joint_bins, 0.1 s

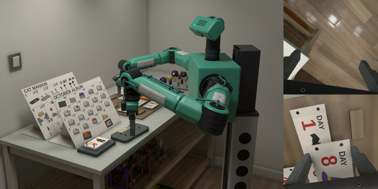R joints 74 78 -79 108 -95 86 -28, 508 -469 84, 1 0 -100, 85 -52 1, 73. L joints 110 77 -93 118 102 -102 42, 458 406 252, 0 0 -100, 0 100 0, 110. Torso joints 582. Base. Camera 454 1839 876, -2 -95 -32, -100 2 0

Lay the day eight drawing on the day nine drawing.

127 123 129 137 126 130 142 161 128 128 128 128 128 128 128 255 128 128 128 128
